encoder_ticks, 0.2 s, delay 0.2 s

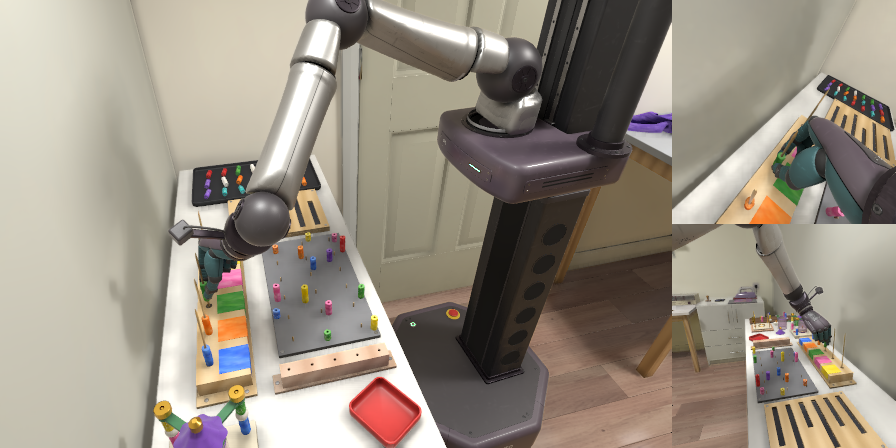R joints 4 71 42 76 85 -71 -23, 677 100 71, 33 7 -94, 20 -98 0, 2, tips 15 34 124, 16 56 126, 7 44 64, -10 42 58, -22 41 53. Torso joints 755. Base. Camera 614 699 611, -23 -78 -59, -96 29 -1
2090,2860,2522,2907,3014,1241,1781,2,15,34,124,16,56,126,7,44,64,-10,42,58,-22,41,53,755,0,0,2048

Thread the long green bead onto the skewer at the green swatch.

2083,2884,2511,2896,3002,1252,1794,0,15,42,122,17,48,123,6,44,64,-11,42,58,-21,41,53,755,0,0,2048
